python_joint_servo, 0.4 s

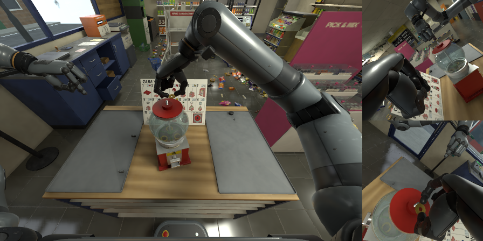R joints 75 43 -38 108 101 -86 -8, 483 35 386, -3 -4 -100, 3 100 -4, 8, tips 17 28 108, 25 60 109, 6 45 65, -13 42 58. L joints 31 63 17 88 120 -103 -47, 520 362 383, 9 -40 -91, -19 89 -41, 0, tips 24 -44 81, 23 -47 124, 6 -44 75, -13 -41 67. Torso joints 751. Base. Head 0 46. Camera 131 1 627, 70 0 -72, 0 -100 0
right.servo_j([1.315, 0.757, -0.670, 1.889, 1.771, -1.493, -0.132])
right.gripper.move(0.008)
right.move_thumb(0.017, 0.028, 0.108)
right.move_index(0.025, 0.060, 0.109)
right.move_middle(0.006, 0.045, 0.065)
right.move_ring(-0.013, 0.042, 0.058)
left.servo_j([0.548, 1.091, 0.297, 1.533, 2.090, -1.804, -0.823])
left.gripper.move(0.000)
left.move_thumb(0.024, -0.044, 0.081)
left.move_index(0.023, -0.047, 0.124)
left.move_middle(0.006, -0.044, 0.075)
left.move_ring(-0.013, -0.041, 0.067)
torso.move(0.751)
base.move(0.000, 0.000, 0.000)
head.move(0.000, 0.802)

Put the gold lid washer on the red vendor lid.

right.servo_j([1.334, 0.718, -0.693, 1.884, 1.740, -1.473, -0.103])
right.gripper.move(0.000)
right.move_thumb(0.018, 0.031, 0.107)
right.move_index(0.025, 0.056, 0.107)
right.move_ring(-0.013, 0.041, 0.059)
left.servo_j([0.548, 1.091, 0.298, 1.533, 2.091, -1.804, -0.823])
left.move_thumb(0.024, -0.044, 0.080)
left.move_ring(-0.013, -0.040, 0.067)
